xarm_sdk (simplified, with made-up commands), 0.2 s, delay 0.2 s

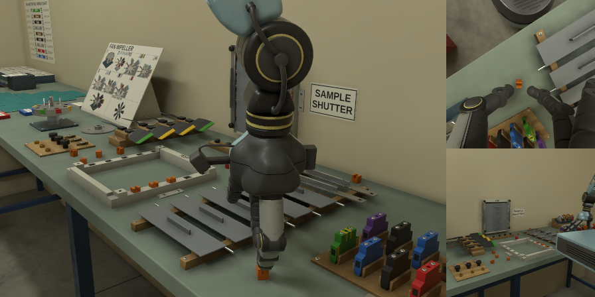R 540 -313 907, 4 10 -99, 40 91 11, 26, tips 0 -26 176, 30 123 158, 0 23 178, -30 125 157. Camera 214 -790 1225, 46 84 -29, 88 -48 0
arm.set_servo_cartesian([539.5, -312.6, 906.8, 173.7, 0.0, 156.5])
arm.set_gripper_position(142)
arm.move_thumb(0.0, -25.6, 175.6)
arm.move_index(30.3, 123.3, 158.3)
arm.move_middle(0.0, 23.2, 177.9)
arm.move_ring(-30.3, 124.8, 156.9)

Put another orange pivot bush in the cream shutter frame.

arm.set_servo_cartesian([541.5, -312.3, 878.2, 173.7, 0.0, 157.2])
arm.set_gripper_position(76)
arm.move_thumb(0.0, -19.6, 175.5)
arm.move_index(30.3, 124.5, 157.1)
arm.move_middle(0.0, 16.4, 177.8)
arm.move_ring(-30.3, 123.8, 156.9)
